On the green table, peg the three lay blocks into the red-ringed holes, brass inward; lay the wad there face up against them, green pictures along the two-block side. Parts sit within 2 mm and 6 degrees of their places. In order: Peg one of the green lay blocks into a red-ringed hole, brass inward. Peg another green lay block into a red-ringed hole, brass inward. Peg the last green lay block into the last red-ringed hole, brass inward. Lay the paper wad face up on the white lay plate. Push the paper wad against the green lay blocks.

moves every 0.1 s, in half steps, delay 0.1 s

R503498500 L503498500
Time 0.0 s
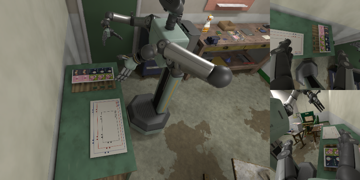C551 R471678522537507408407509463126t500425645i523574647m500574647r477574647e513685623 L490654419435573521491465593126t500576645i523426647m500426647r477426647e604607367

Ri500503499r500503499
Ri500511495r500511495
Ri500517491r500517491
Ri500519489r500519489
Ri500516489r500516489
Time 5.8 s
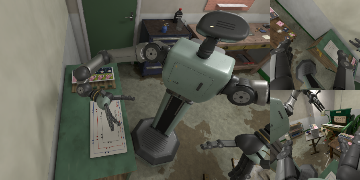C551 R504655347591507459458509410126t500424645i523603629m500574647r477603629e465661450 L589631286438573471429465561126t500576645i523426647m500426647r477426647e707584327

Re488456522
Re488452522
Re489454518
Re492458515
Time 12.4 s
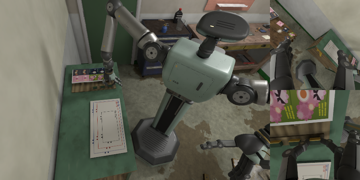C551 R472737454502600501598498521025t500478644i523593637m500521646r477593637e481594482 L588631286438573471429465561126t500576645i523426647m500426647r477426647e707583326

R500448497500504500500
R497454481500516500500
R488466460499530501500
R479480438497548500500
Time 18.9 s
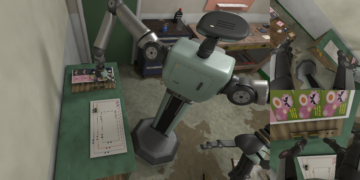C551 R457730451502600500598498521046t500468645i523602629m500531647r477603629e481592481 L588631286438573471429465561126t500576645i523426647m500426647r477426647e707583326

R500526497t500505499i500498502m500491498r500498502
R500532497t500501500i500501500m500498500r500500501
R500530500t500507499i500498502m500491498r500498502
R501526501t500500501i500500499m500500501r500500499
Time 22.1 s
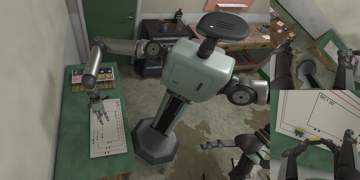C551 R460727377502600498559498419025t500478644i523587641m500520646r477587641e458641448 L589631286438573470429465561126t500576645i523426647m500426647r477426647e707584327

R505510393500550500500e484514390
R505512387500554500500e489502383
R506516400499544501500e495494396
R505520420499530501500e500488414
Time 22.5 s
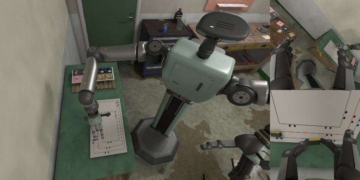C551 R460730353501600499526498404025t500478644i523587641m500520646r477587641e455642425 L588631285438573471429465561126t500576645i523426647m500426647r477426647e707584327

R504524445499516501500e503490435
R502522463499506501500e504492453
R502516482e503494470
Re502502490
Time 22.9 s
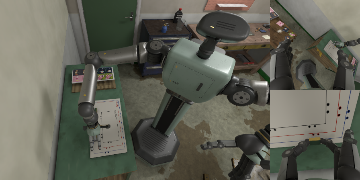C551 R461735344500600499519499402025t500478644i523587641m500520646r477587641e456639414 L589631286438573471429465561126t500576645i523426647m500426647r477426647e707584327

R500498500
hold
hold
hold
hold
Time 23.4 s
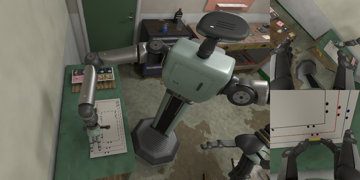C551 R461735344500600498519498402025t500478644i523587641m500520646r477587641e456640414 L589631286438573471429465561126t500576645i523426647m500426647r477426647e707584327

R501498504
hold
R501498501500502500500
R501498501
hold
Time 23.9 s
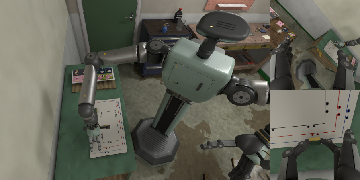C551 R461735344500600498518498402025t500478644i523587641m500520646r477587641e456640414 L589631286438573471429465561126t500576645i523426647m500426647r477426647e707584327

R501502501
R504510502496498501500
R507516502496496501500
R506516503
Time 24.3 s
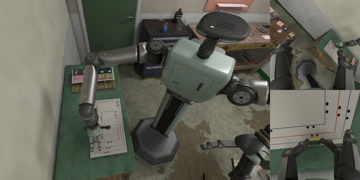C551 R461737344500600497519497402025t500478644i523587641m500520646r477587641e456641415 L589631285438573471429465561126t500576645i523426647m500426647r477426647e707584327

R503512500497498500500
R501512501
R501514501
R501514501
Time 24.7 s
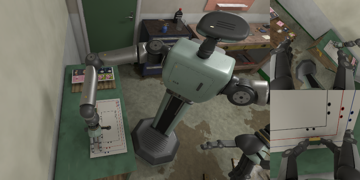C551 R462740344500600495520496402025t500478644i523587641m500520646r477587641e456642415 L589631286438573471429465561126t500576645i523426647m500426647r477426647e707584327

R501514501
hold
hold
R501510501500500500500t500530486
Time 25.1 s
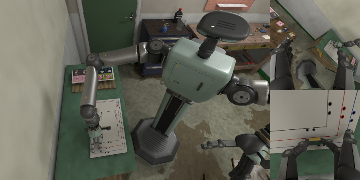C551 R462741344500600496520496402025t500478643i523587641m500520646r477587641e456643415 L589631286438573471429465561126t500576645i523426647m500426647r477426647e707584326

hold
R501508501t500521492i500501499m500467484r500501499
R500502503t500505499i500501500m500491498r500501500
R500498503t500499500m500500501
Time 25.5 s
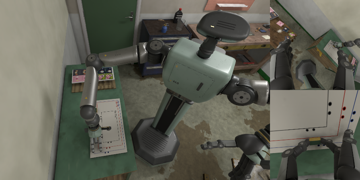C551 R462741344500600496520496402026t500478644i523586642m500521646r477586642e456643415 L589631286438573471429465561126t500576645i523426647m500426647r477426647e707584326

Ri500501499m500500499r500501499
Rm500500499
Rt500499499m500500499
Rt500497500m500501500
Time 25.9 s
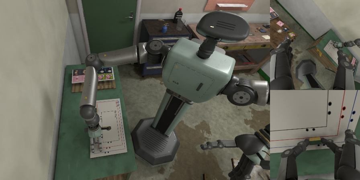C551 R462741344500600496520496402031t500476643i523587641m500524646r477587641e456643415 L589631286438573471429465561126t500576645i523426647m500426647r477426647e707584327

Rt500497500m500501500
R501494501t500496500m500502500
R501478501t500491501i500506496m500506500r500506496
R501462504t500493501i500511492m500506500r500511492
R501448516500494500500t500496501i500511492r500511492
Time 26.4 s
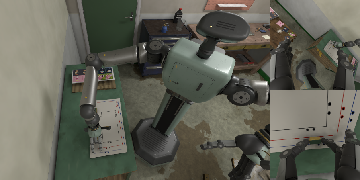C551 R462739344500600496520496402037t500472644i523588640m500526646r477588640e456642416 L589631285438573471429465561126t500576645i523426647m500426647r477426647e707584327

R496444531500486500500i500509493r500509493e490456528
R490458558500476500500i500506495m500501500r500506495e491454549
R486474583500466500500
R482484605501456501500i500502498r500502498
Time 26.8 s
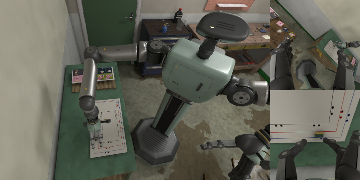C551 R460729350500600496530496405045t500468645i523600631m500530646r477600631e454634423 L589631285438573471429465561126t500576645i523426647m500426647r477426647e707584327

R479486617501450501500
R479488619501450499500
R480490621503448500500r500503498
R482494619501448501500
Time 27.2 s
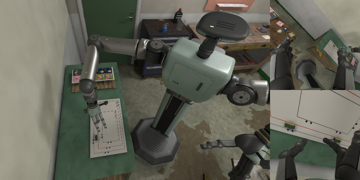C551 R455726378501600496565496424045t500468645i523602630m500531646r477600631e458630452 L589631286438573471429465561126t500576645i523426647m500426647r477426647e707584327

R481498622501448501500r500502498
R481500622501448501500
R479502622503446500500
R480506621503446500500
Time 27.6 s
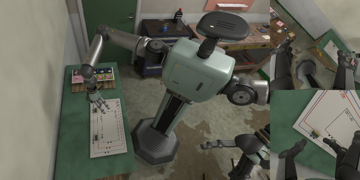C551 R451725404502600498589497455045t500468645i523602629m500531646r477603629e467627474 L589631286438573471429465561126t500576645i523426647m500426647r477426647e707584326

R480510621501448501500
R480510621501448501500e556486571
R482510617501450501500
R485510605501454501500
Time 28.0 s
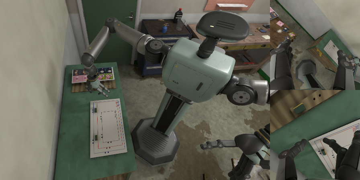C551 R446728430502600499600498493045t500468645i523602629m500531646r477603629e480623489 L589631286438573471429465561126t500576645i523426647m500426647r477426647e707584326

R486510589501460501500
R490506563501470501500
R495502539500482500500
R499500517
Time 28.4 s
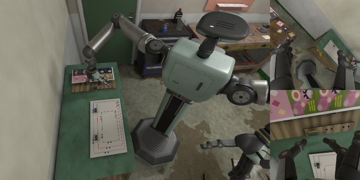C551 R443730447502600500598498519045t500468645i523602629m500531646r477603629e485620494 L588631286438573471429465561126t500576645i523426647m500426647r477426647e707584326

R503500506
hold
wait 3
R501498499
hold
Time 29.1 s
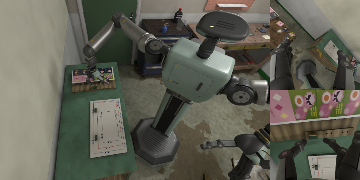C551 R443730448502600500598498520045t500468645i523602629m500531646r477603629e485620494 L588631286438573471429465561126t500576645i523426647m500426647r477426647e707584326

hold
R499510499
R497522497t500501500m500498500
R496528498t500506499i500498502m500490498r500497503
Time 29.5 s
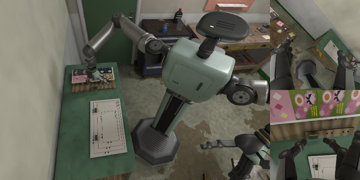C551 R442732448502600500598498520045t500468645i523602629m500530646r477603629e484620493 L589631286438573471429465561126t500576645i523426647m500426647r477426647e707584326

R497528500501498501500t500502500i500501500m500497500r500499500
R500524500t500504501m500496501
R501520501500500500500t500504501m500497501
Rm500496500
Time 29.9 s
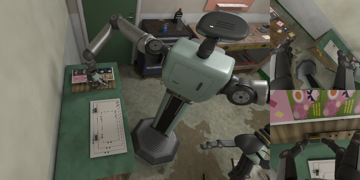C551 R441738448502600501598498521037t500471645i523602630m500525647r477599632e481621490 L588631286438573471429465561126t500576645i523426647m500426647r477426647e707584326

R503502500t500505500m500495500
Rt500505500m500495500
Rt500501500m500499500
Rt500513495i500499501m500480492r500503497
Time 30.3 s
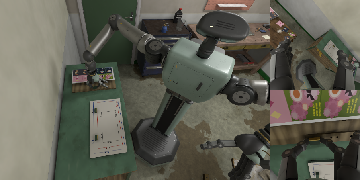C551 R441739447502600500598498521029t500475645i523602630m500522647r477598633e481622490 L588631286438573471429465561126t500576645i523426647m500426647r477426647e707584326

Rt500525489i500496503m500463480r500501500
R501496501t500533483i500493506m500454470r500497502
R503486500i500494505r500495504e508502509
R503472500t500532484i500494505m500454471r500494505e512504510
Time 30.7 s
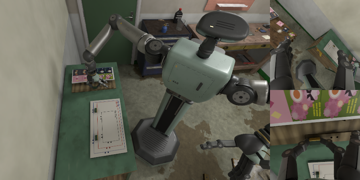C551 R441738448502600500598498521025t500478644i523596635m500520646r477595635e481622491 L588631286438573471429465561126t500576645i523426647m500426647r477426647e707584326

R503456500i500494505r500493505
R504446496i500495504r500496503
R510454478r500497502
R518470457
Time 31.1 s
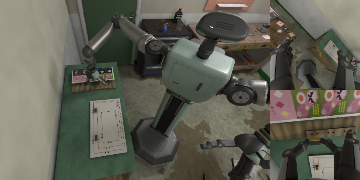C551 R442728446502600500598498521025t500478644i523590640m500520646r477590640e484621493 L589631286438573471429465561126t500576645i523426647m500426647r477426647e707584327

R526482428
R532490401
R538494387t500531485i500499501m500454470r500499501
R543496380500502500500
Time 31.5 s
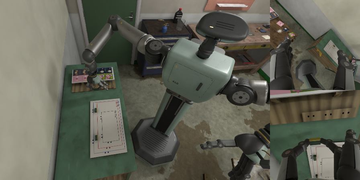C551 R449726426502600501598498521025t500478644i523589640m500520646r477588640e476623485 L588631286438573471429465561126t500576645i523426647m500426647r477426647e707584327

R543494377
R546494378r500501499
R544496379499500499500
R543498380e446520395
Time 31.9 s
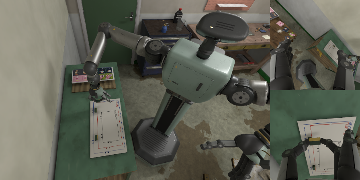C551 R458725400502600501598498520025t500478644i523587641m500520646r477586642e464629467 L588631286438573471429465561126t500576645i523426647m500426647r477426647e707584327

R543500377e452514382
R541500379500502500500e462516378
R543506380e472518377
R546506378e481502366
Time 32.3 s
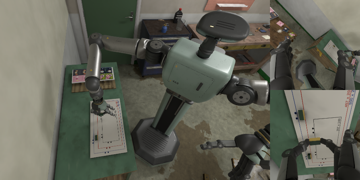C551 R467726373502600501598498519025t500478644i523587641m500520646r477585643e455632441 L589631285438573471429465561126t500576645i523426647m500426647r477426647e707584326

R544506379e491486362
R541508382e502478363
R541508382e513490366
R539508389e523504379
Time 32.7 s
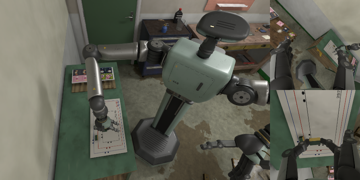C551 R476728346502600501598498519025t500478644i523587641m500520646r477585643e455630411 L589631285438573471429465561126t500576645i523426647m500426647r477426647e707584327

R536516405497502500500
R525524426
R518524451
R513522469
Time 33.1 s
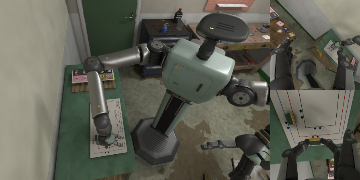C551 R482733329502600501598498518025t500478644i523587641m500520646r477585643e461633394 L589631285438573471429465561126t500576645i523426647m500426647r477426647e707584327

R505512485
hold
R500500503
hold
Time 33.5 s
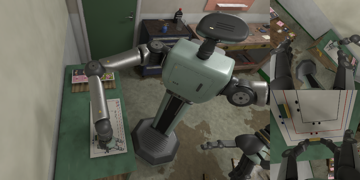C551 R483735326502600500598498518025t500478644i523587641m500520646r477585643e462634391 L589631285438573471429465561126t500576645i523426647m500426647r477426647e707585327

hold
hold
R500498503
R498498504
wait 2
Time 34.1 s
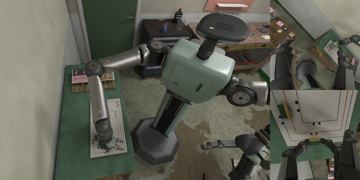C551 R483735327502600500598498518025t500478644i523587641m500520646r477585643e462634392 L589631285438573471429465561126t500576645i523426647m500426647r477426647e707585327

hold
R500508508
R496516514
R496516514
R498512507
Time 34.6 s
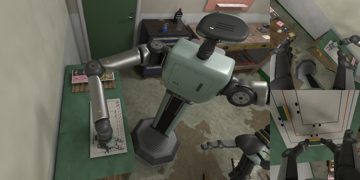C551 R482737328502600500598498518025t500478644i523587641m500520646r477585643e461635393 L589631285438573471429465561126t500576645i523426647m500426647r477426647e707585327

R500512503
R501514501
R501514501
R500518503
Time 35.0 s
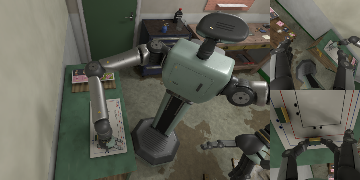C551 R482740329502600500598498518025t500478644i523587641m500520646r477585643e462637393 L589631286438573471429465561126t500576645i523426647m500426647r477426647e707584327

hold
hold
R500502503t500524490m500462480r500503498
R500498503t500508498m500486496r500501499
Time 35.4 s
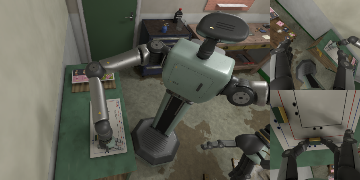C551 R482741329502600500598498518025t500478644i523587641m500520646r477585643e462637392 L589631286438573471429465561126t500576645i523426647m500426647r477426647e707584327

Rt500499500i500501500m500500501r500501500
Rm500501500
Rr500502499
Rt500500499m500500499
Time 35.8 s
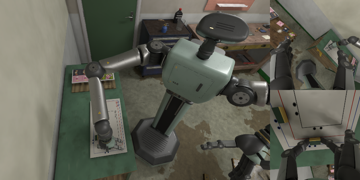C551 R482741329502600500598498518030t500476644i523587641m500523647r477585643e462637393 L589631285438573471429465561126t500576645i523426647m500426647r477426647e707584327

Rt500497500m500503500r500502499
Rm500503500r500502499
R500498503t500497500
R500496503t500497500
R500480503t500494501i500506496m500505500r500507496
